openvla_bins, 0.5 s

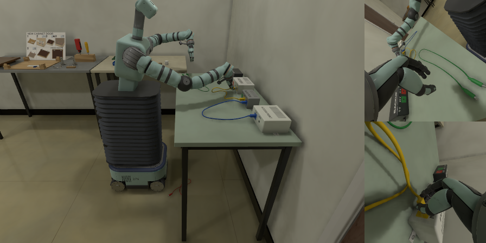R 346 -233 1429, 51 73 46, -3 -52 85, 10, tips 14 27 104, 20 49 105, 6 49 105. L 75 -508 1699, 10 86 51, -16 -49 86, 26, tips 13 -20 105, 20 -59 105, 6 -59 105. Base. Camera 1343, 0 -87 -50

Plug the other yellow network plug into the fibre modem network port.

130 128 128 128 128 128 0 126 128 128 128 128 128 128 128 128 128 128 128 128 128 128 83 128 128 128 128 128 128 128 128 128 128 128 128
